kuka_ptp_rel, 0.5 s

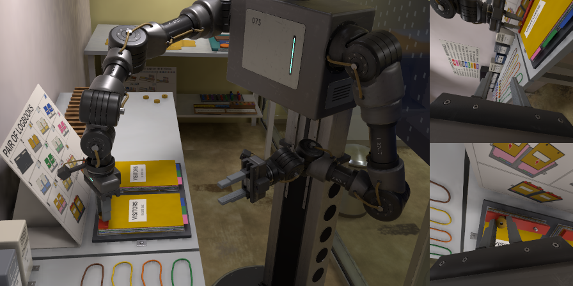R joints 84 -3 -109 50 -72 7 -32, 608 -59 904, 0 -1 -100, -4 -100 1, 22. L joints -12 17 -70 128 69 -7 -109, 366 113 969, 99 -6 -10, -10 1 -100, 40. Torso joints 826. Base. Camera 1024 861 1616, -57 -68 -46, -78 62 5

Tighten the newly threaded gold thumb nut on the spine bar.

R: PTP_REL {A1 0.04, A2 0.22, A3 0.08, A4 0.82, A5 0.13, A6 -0.66, A7 59.66}
R: GRIP(11.7)
L: PTP_REL {A1 -0.03, A2 0.02, A3 -0.03, A4 0.02, A5 0.02, A6 0.05, A7 0.00}
